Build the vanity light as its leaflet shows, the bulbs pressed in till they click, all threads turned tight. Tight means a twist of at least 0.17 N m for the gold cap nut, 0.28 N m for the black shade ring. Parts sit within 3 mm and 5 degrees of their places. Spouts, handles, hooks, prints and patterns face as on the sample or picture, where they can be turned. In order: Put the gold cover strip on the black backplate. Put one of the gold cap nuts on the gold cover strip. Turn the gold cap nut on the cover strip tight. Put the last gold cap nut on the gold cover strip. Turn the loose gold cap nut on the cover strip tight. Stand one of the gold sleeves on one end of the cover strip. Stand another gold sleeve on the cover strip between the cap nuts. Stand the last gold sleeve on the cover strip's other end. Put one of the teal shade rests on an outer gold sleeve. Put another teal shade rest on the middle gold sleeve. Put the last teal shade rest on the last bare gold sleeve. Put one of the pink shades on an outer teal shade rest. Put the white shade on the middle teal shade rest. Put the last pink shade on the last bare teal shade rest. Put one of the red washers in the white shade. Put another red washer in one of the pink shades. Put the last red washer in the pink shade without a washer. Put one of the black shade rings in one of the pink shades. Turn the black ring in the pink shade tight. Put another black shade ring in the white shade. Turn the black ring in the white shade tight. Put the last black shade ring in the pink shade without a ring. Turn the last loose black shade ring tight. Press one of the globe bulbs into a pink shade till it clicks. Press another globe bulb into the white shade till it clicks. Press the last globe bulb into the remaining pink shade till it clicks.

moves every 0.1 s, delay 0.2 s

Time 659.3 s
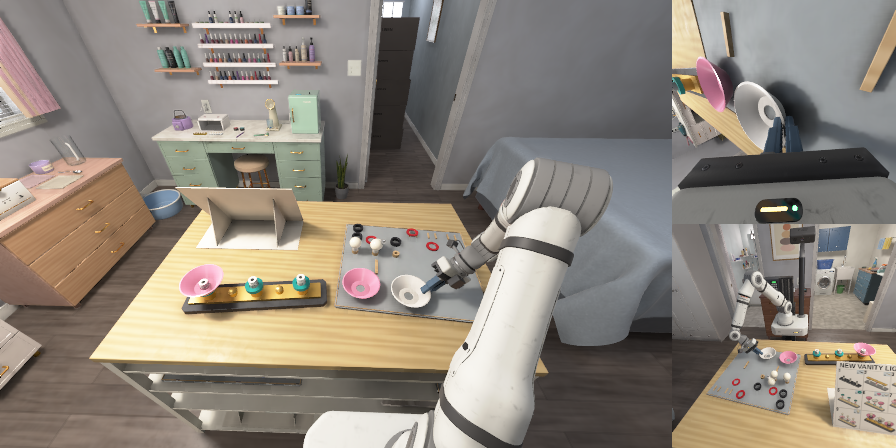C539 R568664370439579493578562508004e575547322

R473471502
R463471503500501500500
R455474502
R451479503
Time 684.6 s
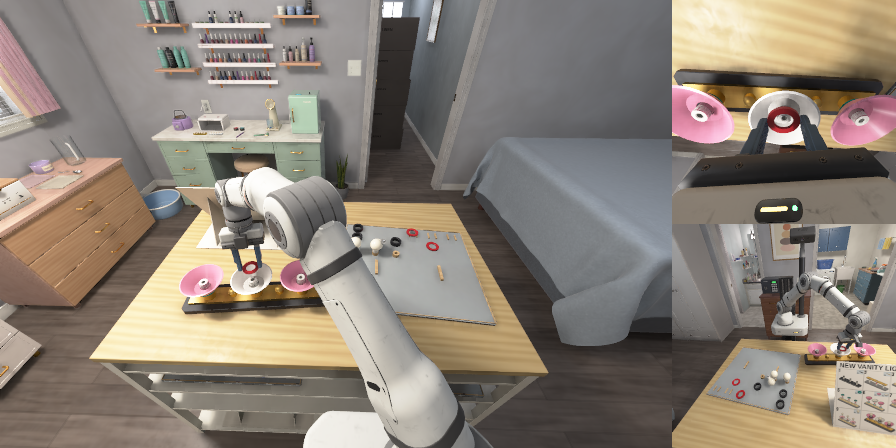C539 R435641372506597475598500522046e489554321

R501503493
R502506486
R503510486
R502515490
R501517495
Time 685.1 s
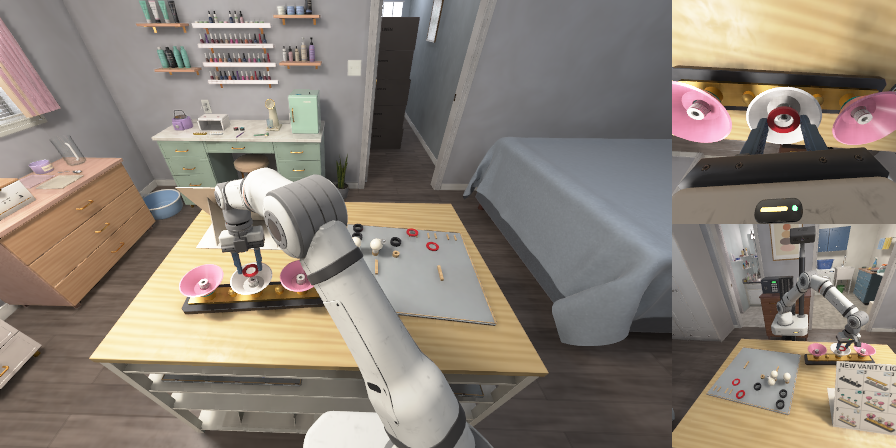C539 R436643369505597475598500522046e489551319

R500516498
R500511500
R500507500
R500503500
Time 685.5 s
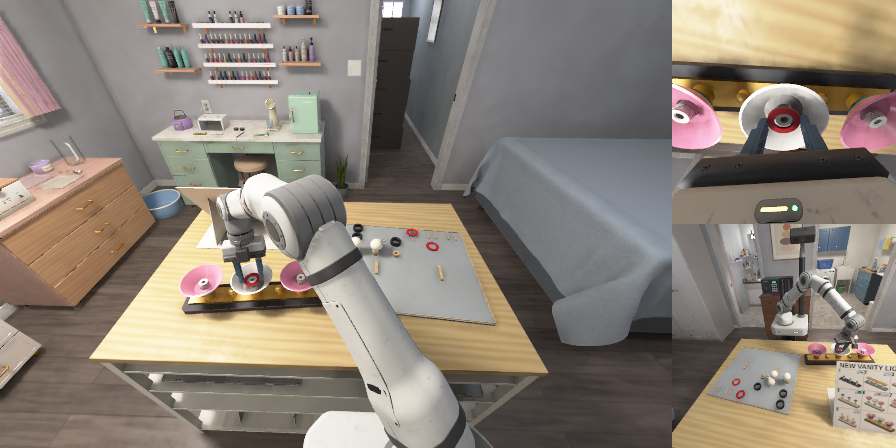C539 R436649367506597475598500522046e488553319

hold
hold
hold
R501499500500500500510
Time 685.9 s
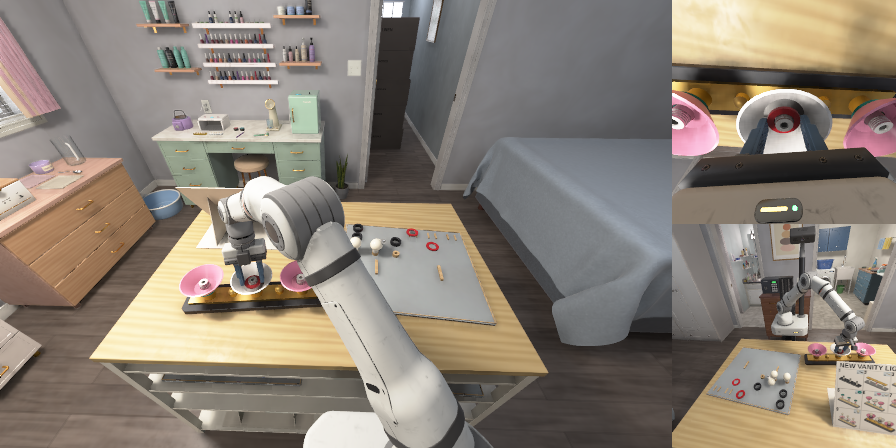C539 R436651367506597475598500522046e488553320

R500499500500500500504
R500500500
hold
R500494499
R500483499
R502477501
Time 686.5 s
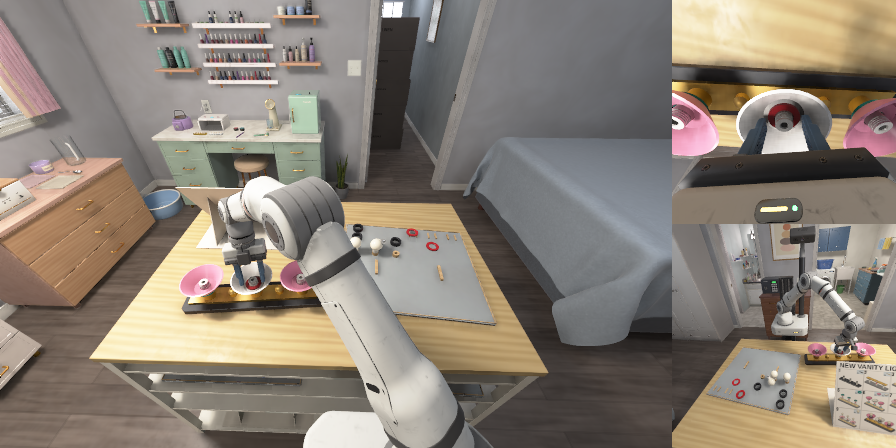C539 R436651367506597475598500522050e488553319

R504479502
R514484508501500500500
R528488516
R541493522502501500512
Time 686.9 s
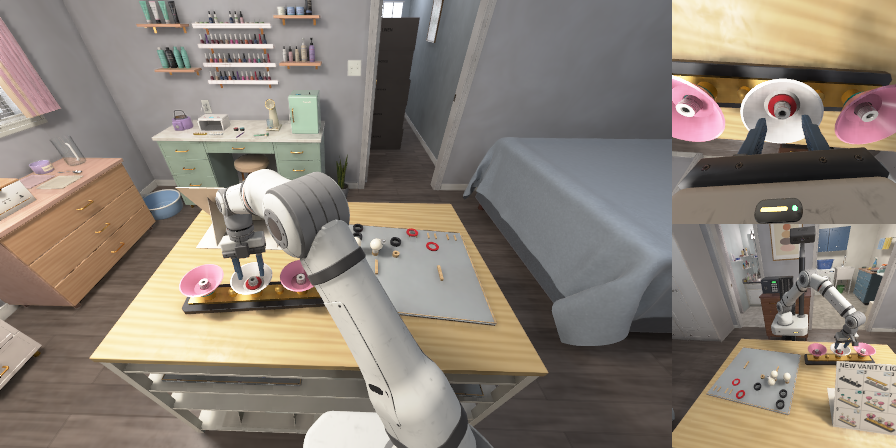C539 R437642367505597475598500522050e491549318

R547497525502502500500
R549499526503502501500
R550499527503502501500
R550499527
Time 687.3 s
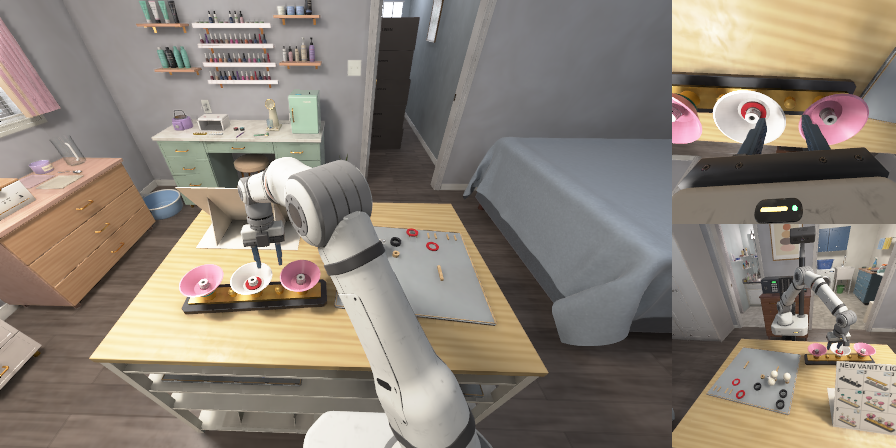C539 R452640376505597477598500520054e498546319

R550500526502501500500
R549500526503501500500
R549500526503501500500
R550500527503502500500
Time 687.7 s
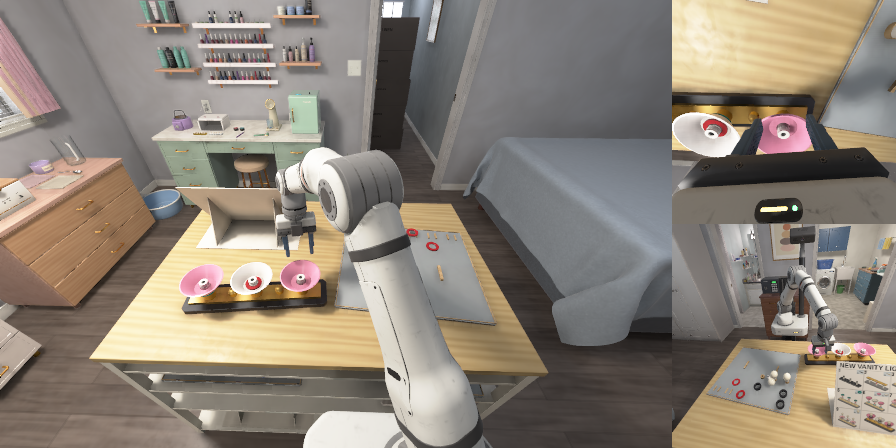C539 R473640387503598480598501518062e509544323

R550500527503502500500
R549500527503501500500
R549500527503501500500
R550500527502501500500
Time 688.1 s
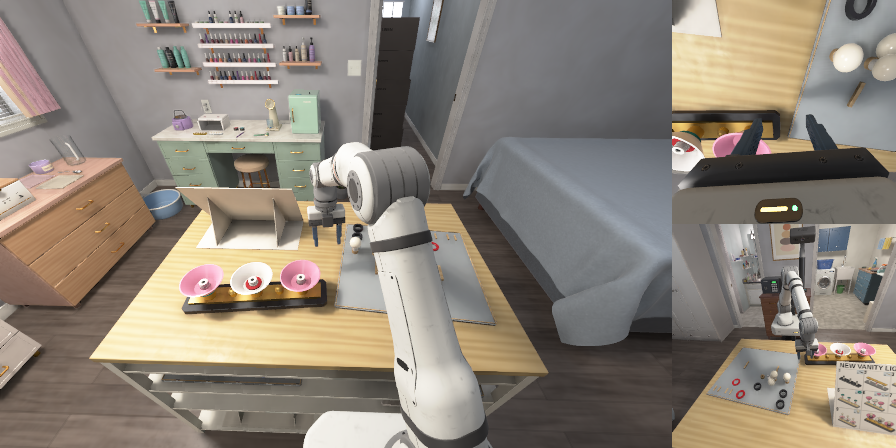C539 R497640400502599485599501515062e521545328

R550500526502502500500
R549500526503502500500
R549500526503501500500
R549500527503501500500
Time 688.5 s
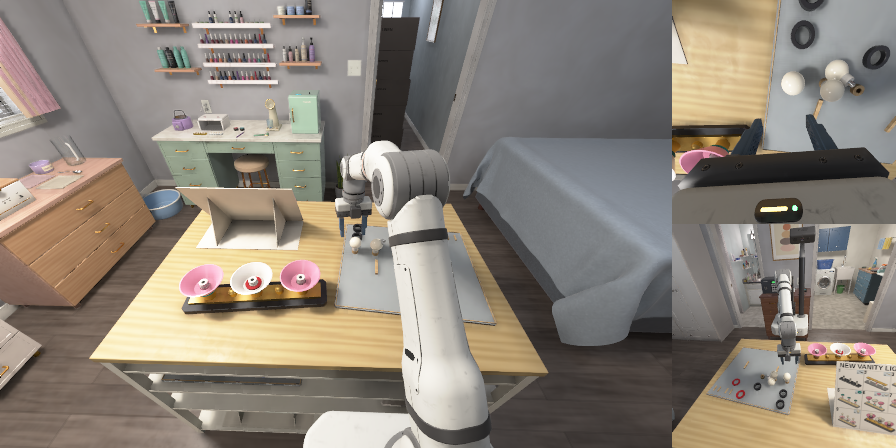C539 R515640410501599488599501514062e528548332

R549501527503502500500
R549502527503502500500
R550504526503501500500
R549509526503501500500
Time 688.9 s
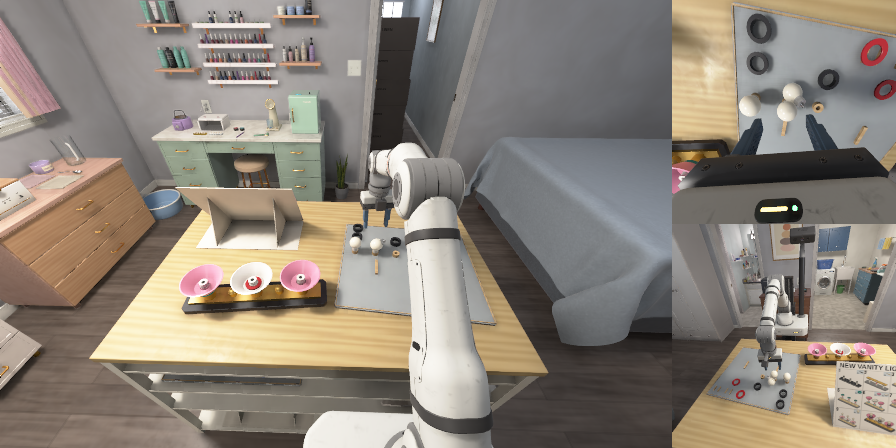C539 R536640422500600492599501511062e538554338

R547514526503502500500
R545521525503502499500
R543527523503501499500
R539528521503501500500
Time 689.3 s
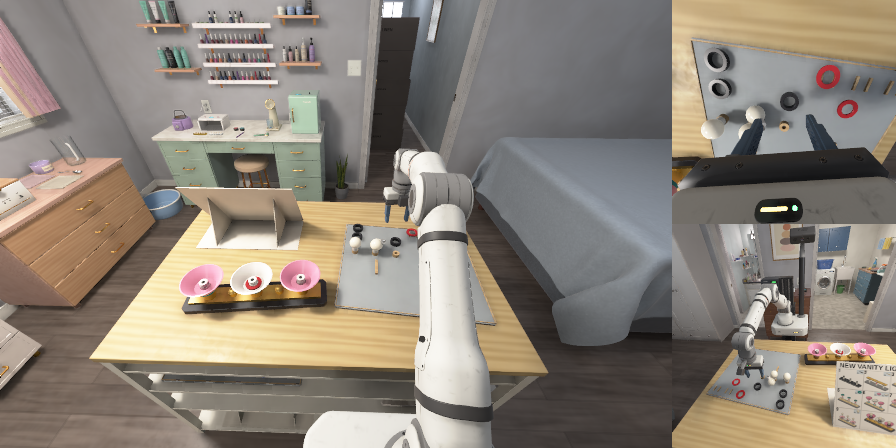C539 R559644435500600496600501509062e550569348

R533526518
R523519512502501500500
R513511507
R506504503
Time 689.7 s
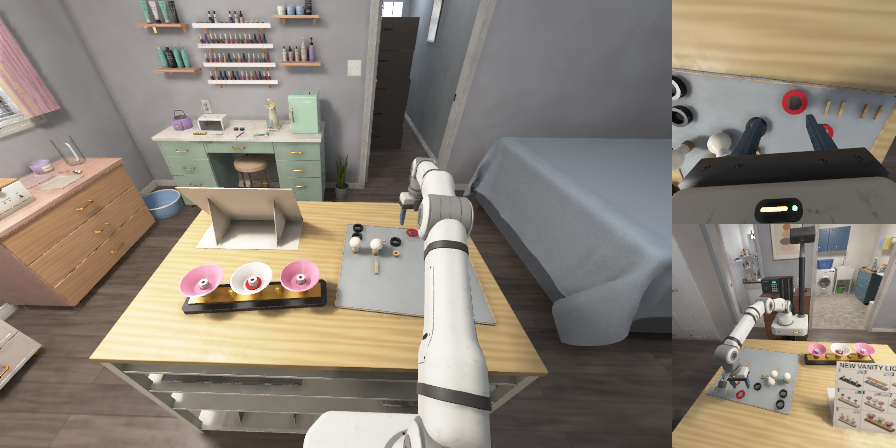C539 R573654442500600499600500508062e557582353

R502502501
hold
hold
R500499500
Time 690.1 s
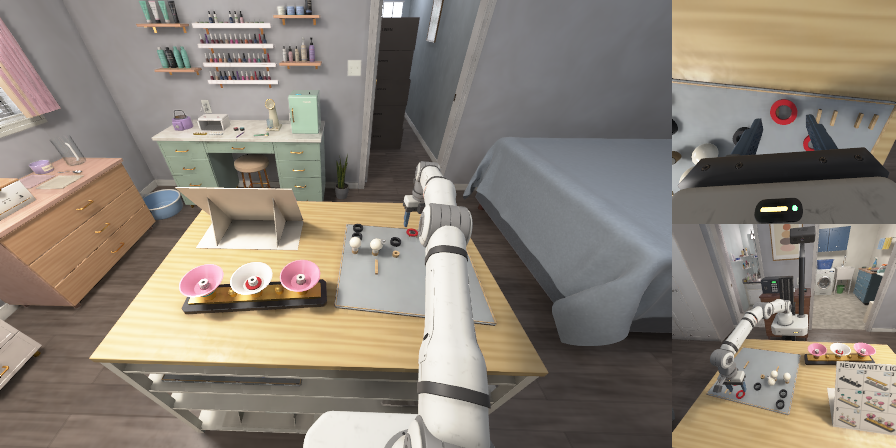C539 R577658444500600500600500507062e559587354

hold
R500504500
R500513499
R499519499
R499519499
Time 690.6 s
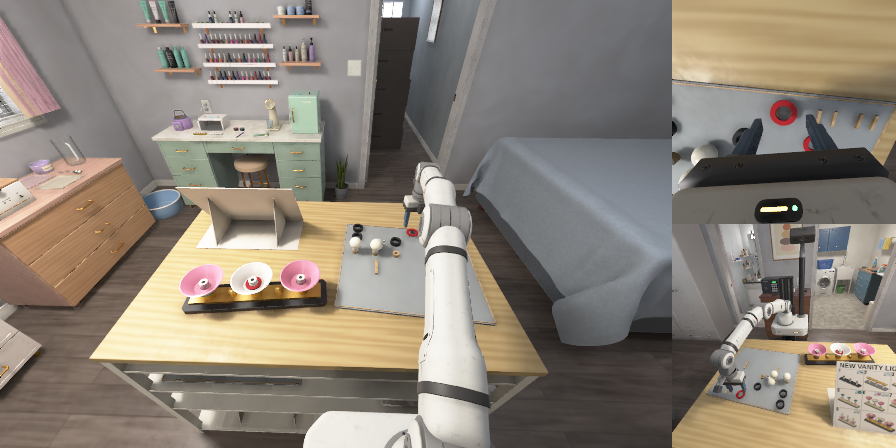C539 R577659445500600500600500507062e559587354

R500515500
R500510500
R500505500
hold
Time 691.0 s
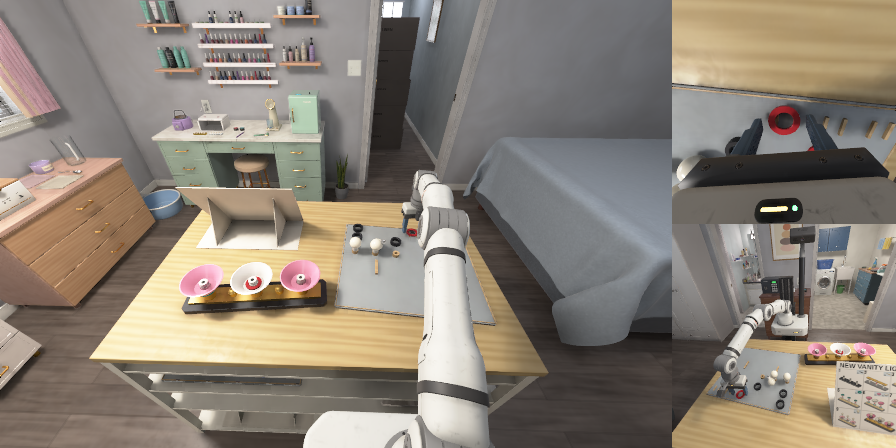C539 R577666444500600500600500507062e559590355

hold
R500500500500500500482
hold
hold
hold
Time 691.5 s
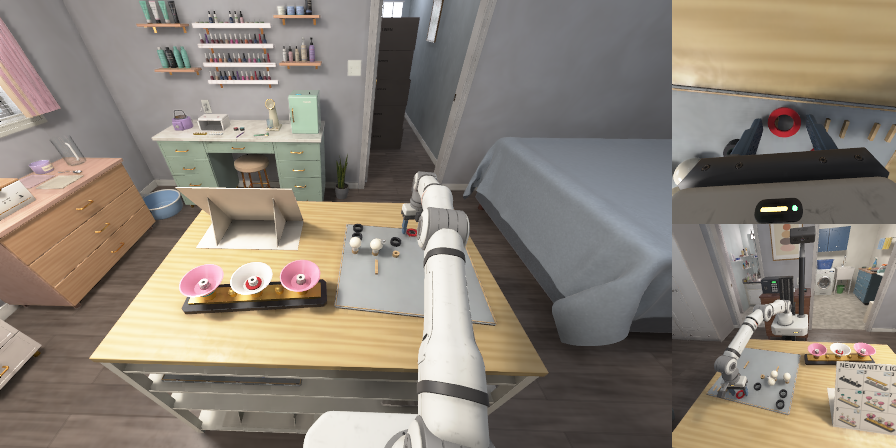C539 R577667444500600500600500507060e559590355

hold
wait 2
R500499499500500500496
hold
hold
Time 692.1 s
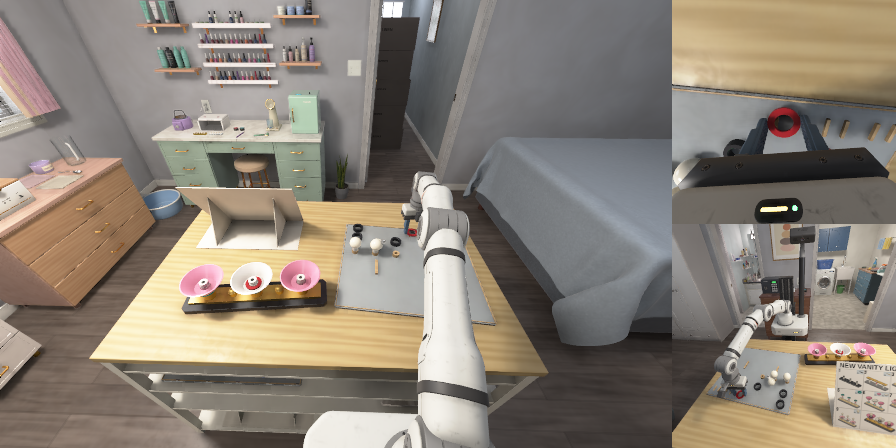C539 R577667444500600500600500507047e559590355

hold
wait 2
R500488500
R499477500
R493470497
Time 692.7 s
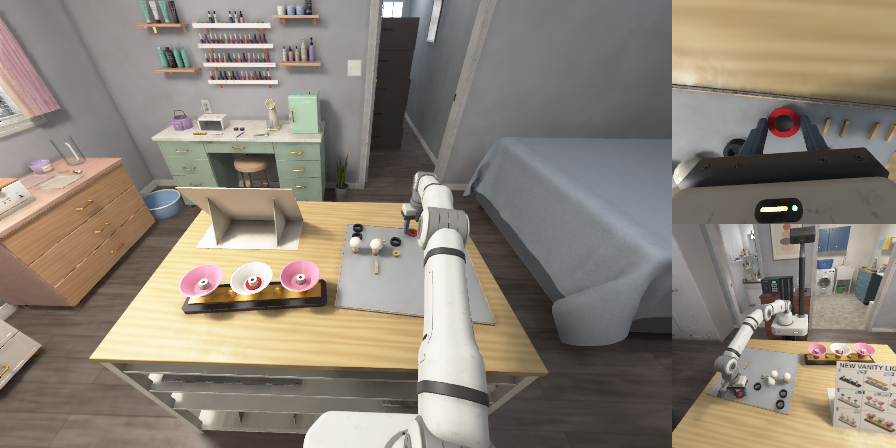C539 R577667444500600500600500507047e559590355

R484470493
R473467489
R464465485
R456468482
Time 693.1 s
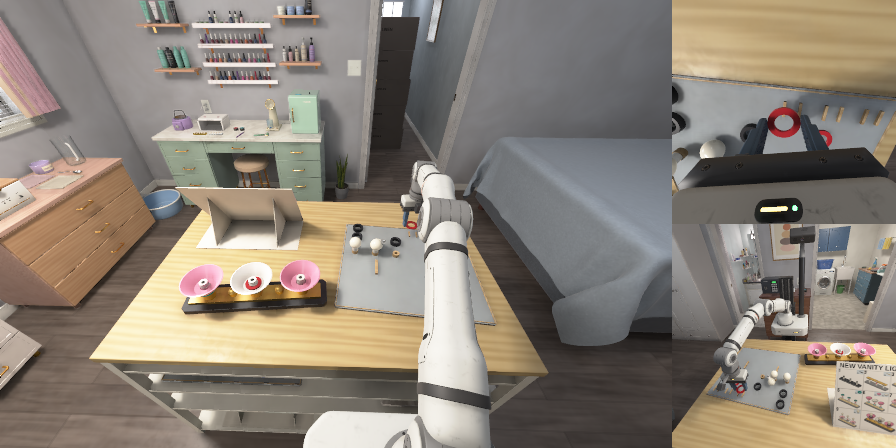C539 R573655442500600500600500507047e557582353

R453474481
R451482480
R449489479
R447495478
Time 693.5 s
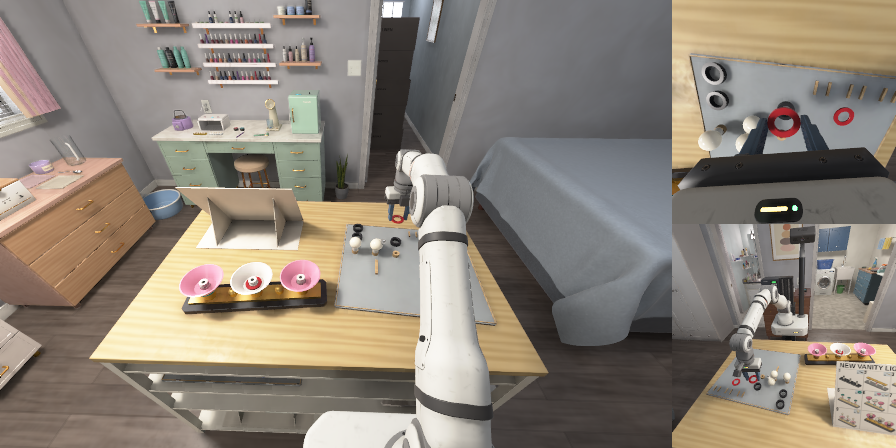C539 R551642434500600500600500507047e545561344

R447498478
R448499478
R448499478
R447499478
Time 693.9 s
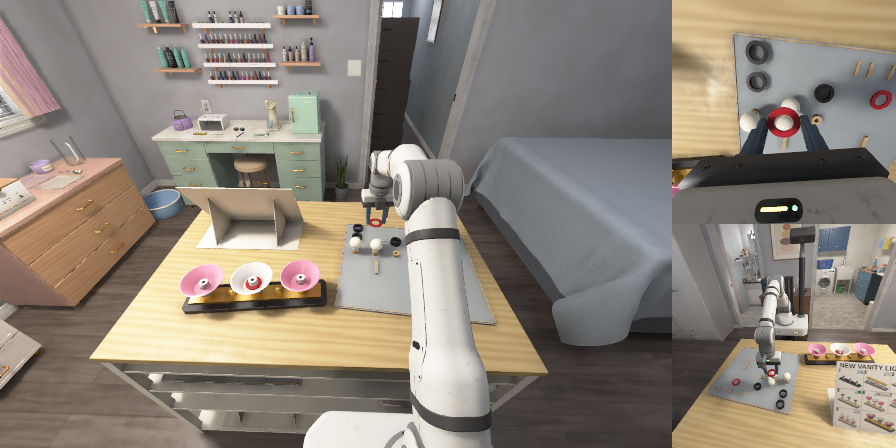C539 R532641426500600500600500507047e537554338

R447500479500500500500
R447500479
R448499479
R448500478
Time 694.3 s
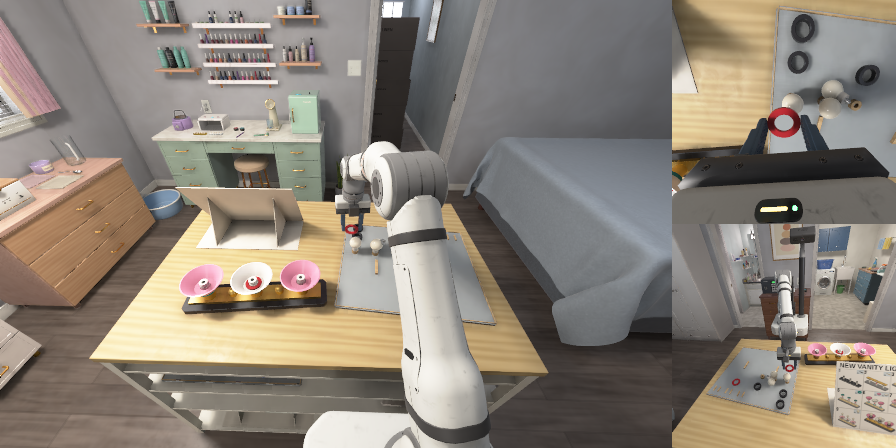C539 R509641416500600500600500507047e527548332

R448500478
R447500478
R447499479
R447500479
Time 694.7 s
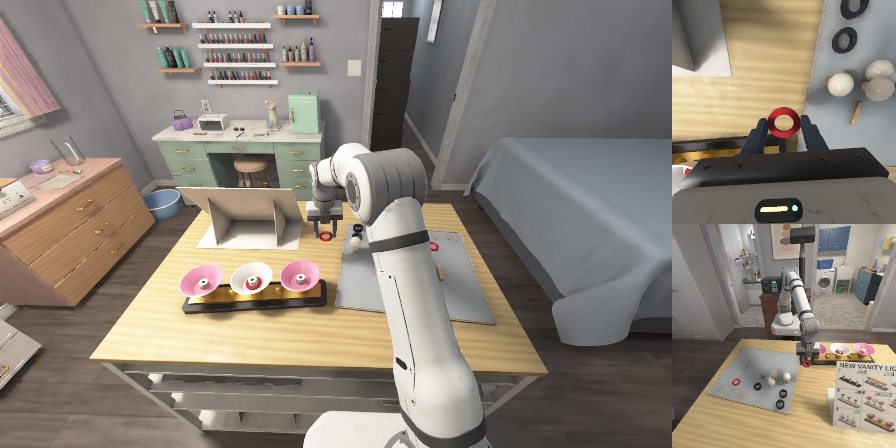C539 R484641406500600500600500507047e514545326

R448500478
R448500478
R447499479
R447500479
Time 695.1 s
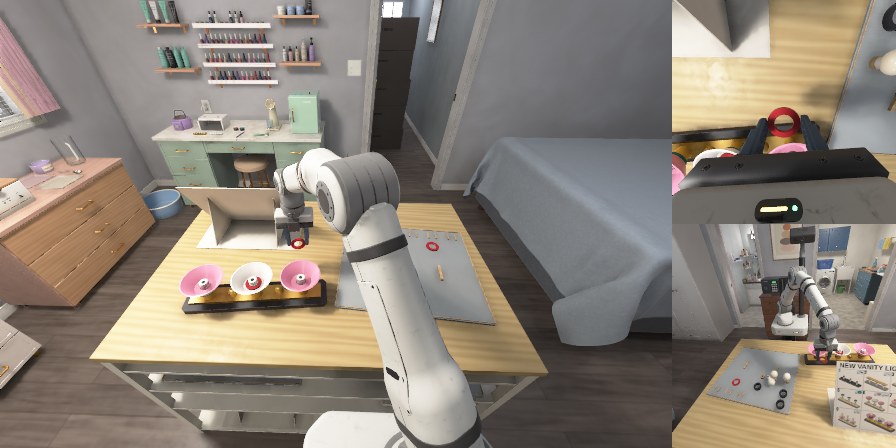C539 R465641398500600500600500507047e507545323

R447500479
R448500478
R448500478
R447500479
